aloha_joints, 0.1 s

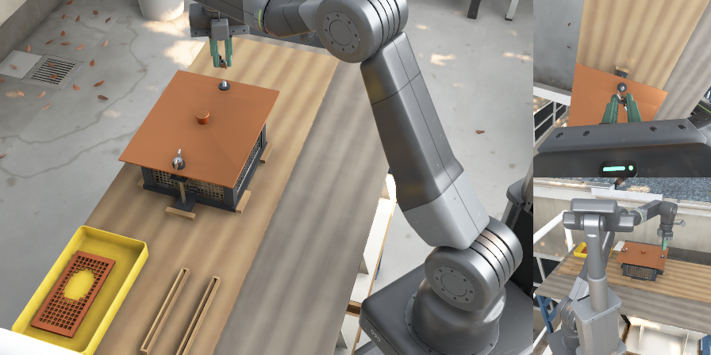R joints 75 43 49 0 88 44, 156 -615 1056, -1 0 -100, -87 49 1, 14. Torso joints 418. Camera 689 357 1894, -37 -57 -73, -83 55 -1
[1.309, 0.755, 0.857, -0.007, 1.530, 0.772, 0.13, 0.418]

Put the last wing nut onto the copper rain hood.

[1.310, 0.756, 0.868, -0.001, 1.513, 0.770, 0.00, 0.418]
